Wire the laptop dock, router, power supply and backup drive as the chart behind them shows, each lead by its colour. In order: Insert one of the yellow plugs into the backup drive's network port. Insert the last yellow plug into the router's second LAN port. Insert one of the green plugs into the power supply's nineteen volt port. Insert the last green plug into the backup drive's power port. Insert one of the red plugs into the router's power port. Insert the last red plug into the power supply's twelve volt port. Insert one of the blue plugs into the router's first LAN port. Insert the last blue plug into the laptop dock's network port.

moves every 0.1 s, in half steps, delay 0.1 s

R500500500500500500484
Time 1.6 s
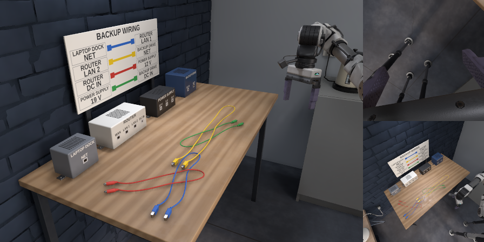C525 R602597490494599490462507592110e655552569

R487494510499506510500
R465482525499514524462
R444472539498520536500
R431466547497526545460
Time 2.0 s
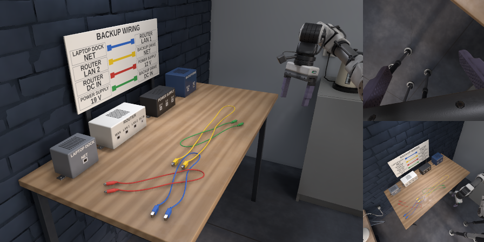C525 R597594494482598491468503595093e658552570

R428464551500528550464
R426462552504528552460
R426462552506528552472e530504498
R426462552508530551485e520500500
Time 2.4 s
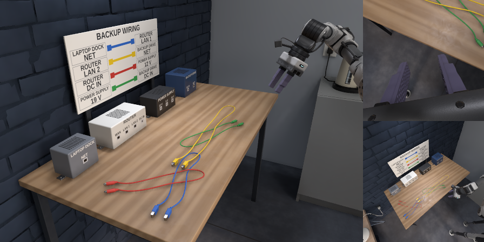C525 R579585507443582502492492599030e671555571

R424464552512530551500e504492498
R424462552514528549500
R426462552516528548500
R426464554520530548500
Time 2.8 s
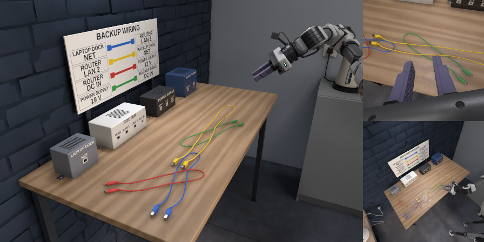C525 R563577518420555524518484597028e670553571

R435468544519526542500
R450474532516518532500
R470484520511512521500
R487494510
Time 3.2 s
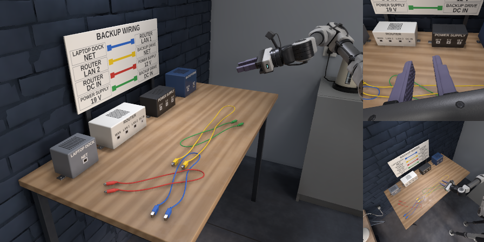C525 R552571526414531541537480591028e661551570

hold
hold
hold
B503498501
B510494505
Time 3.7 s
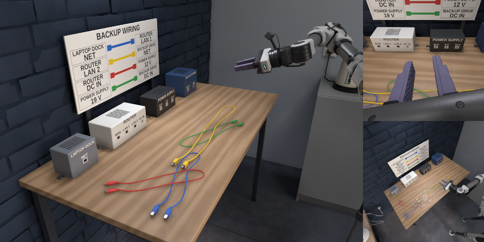C525 R551571526414530542537479590028e660551570

B520488510
B531482514
B539477518
B546473522
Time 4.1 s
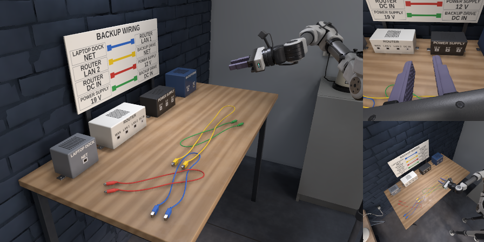C525 R545571532413530539534479592028e654551577

B552470524
B555468525
B556467526
B556468526
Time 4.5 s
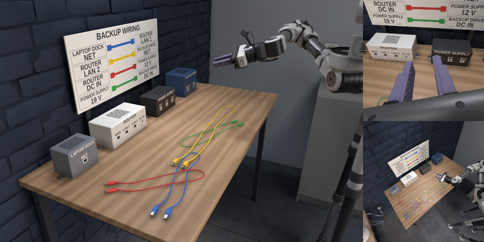C525 R530571544410530533528480594028e636551596

B554469525
B549472523
B542475521
B535479517
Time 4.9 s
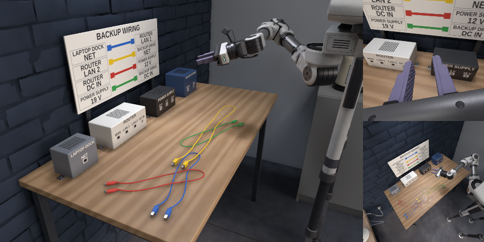C525 R514571555408530526520480596028e616551615

B526484512
B516491507
B506497503
hold
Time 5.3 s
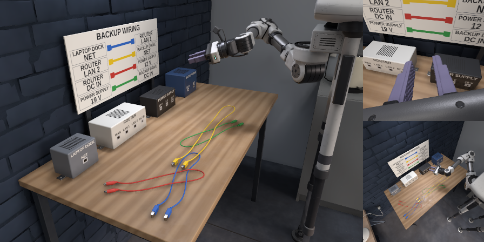C525 R507571560407530523517480596028e604551625

hold
hold
hold
hold
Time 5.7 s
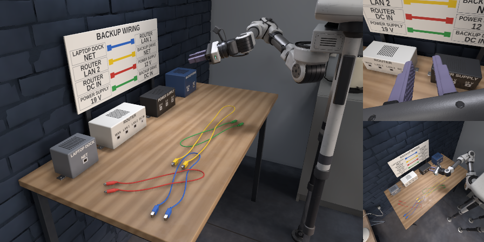C525 R507571559407530523517480596028e604551624

hold
R500514482498492496500
R501530460497484490500
R503544439496478486500
R503554425496472484500
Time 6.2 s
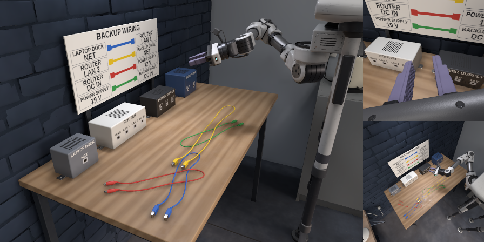C525 R507574555407533517511480597028e603552625

R502560419496468482500e465520492
R502562419496468480500e465516490
R500560419498468480500
R500558419498468482500
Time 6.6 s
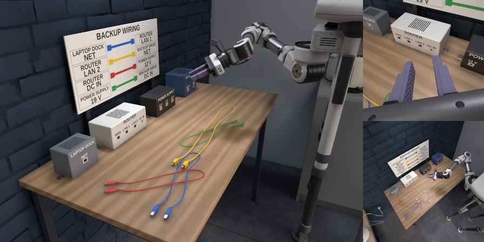C525 R507587538411545496487483598028e595556623

R502560421500468482500
R502560421500468482500e455512479
R500560421502468482500
R499560424502470482500
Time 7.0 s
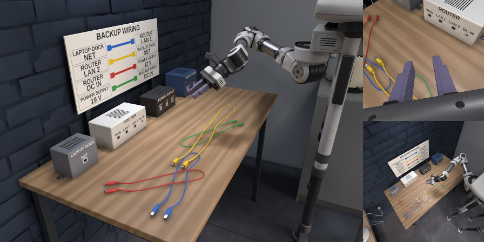C525 R507601518423558473459488590028e582561617

R499560424504470481500
R498560422504468481500
R498560422506468483500
R497562424506468483500
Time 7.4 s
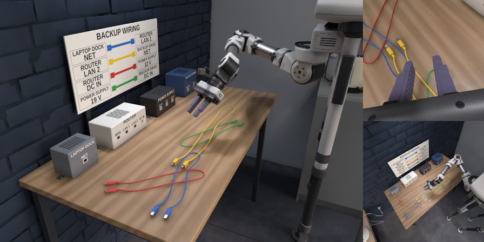C525 R506615501441569459437493578028e569564608

R495564426506468483500e444508442
R493562428508470485500
R492554438508474487500
R492546453507478489500
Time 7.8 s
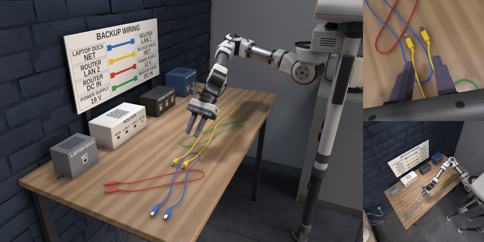C525 R505627487458577452422497563028e560566598

R494536468505484493500
R493524479503490496500
R497512490
R500504498
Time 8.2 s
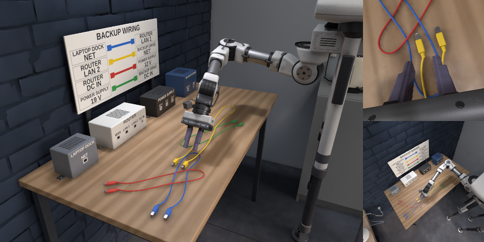C525 R504636479470581451415500552028e553570590

R500500500
hold
R498500498500500498497
R495500495499498490500
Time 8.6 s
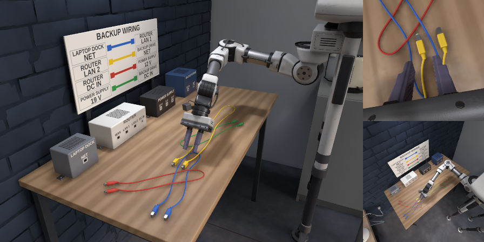C525 R503636478471582451414501552028e553570589

R491502489500494480500
R486504484499494474497
R485506480498494470493
R486506482498492470500
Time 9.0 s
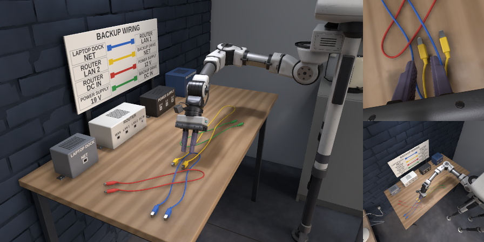C525 R501637475488585449414517548018e549575584

R488510483500492470500
R488514483500494470500
R490516485498494470500
R493518491499494472500
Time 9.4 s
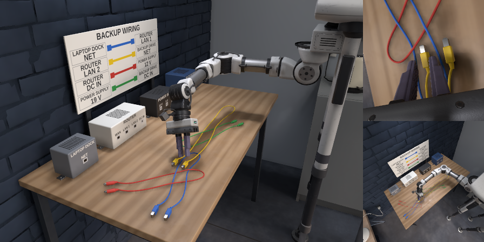C525 R499640471511584448418538543018e545583574

R498518496499494476500
R500520498500496486500
R498520500
R500514500
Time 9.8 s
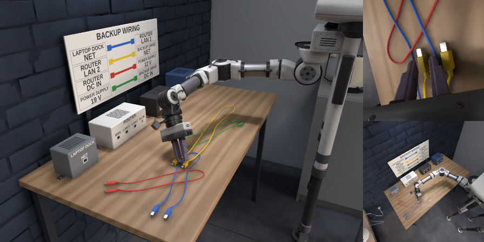C525 R498644471523582448421547540018e543588569

hold
hold
R504506500
R508506497
R511508495
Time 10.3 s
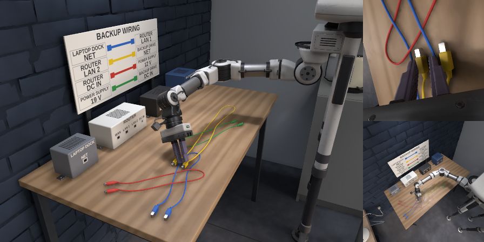C525 R498644471523582448421547540018e544588569

R509504495
R509504495
R507504495
hold
